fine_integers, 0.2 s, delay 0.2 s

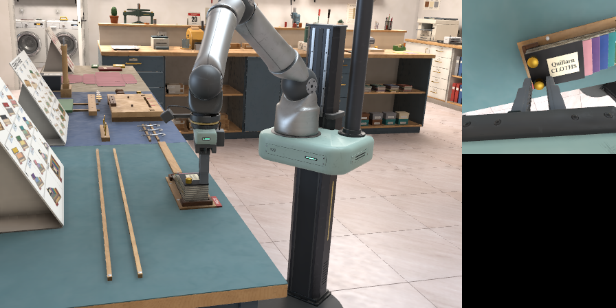R 626 88 71, 0 0 -100, -73 -68 0, 21. Camera 1545 837 471, -78 -57 -28, -60 80 4
62633,8847,7055,28767,-12534,-9,2111

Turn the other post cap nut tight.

62630,8830,7059,28760,-12545,-7,1012
